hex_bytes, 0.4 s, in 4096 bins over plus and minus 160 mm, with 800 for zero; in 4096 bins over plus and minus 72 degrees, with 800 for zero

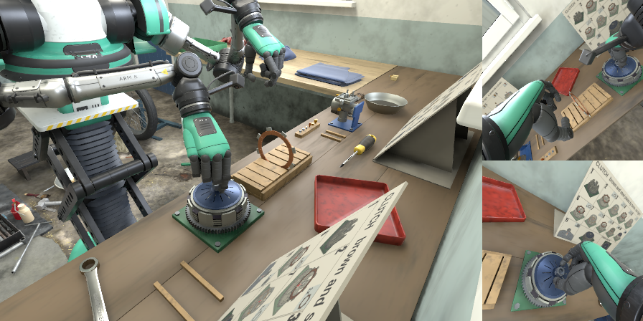R -47 340 452, 0 100 0, 43 0 -90, 15, tips 15 26 124, 15 68 125, 7 44 75, -10 40 66, -21 39 59. L 47 214 670, 0 100 -1, -62 1 78, 22, tips 17 -21 106, 17 -73 107, 6 -44 74, -10 -40 66, -22 -39 60. Base. Camera 436, 0 54 84, 100 0 0

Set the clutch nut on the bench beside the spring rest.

7F97F180B804804909DB280280D8018017F1800800800800800800800800800800800800800800800800C42800800800800800800800800800800800800800800800800800800
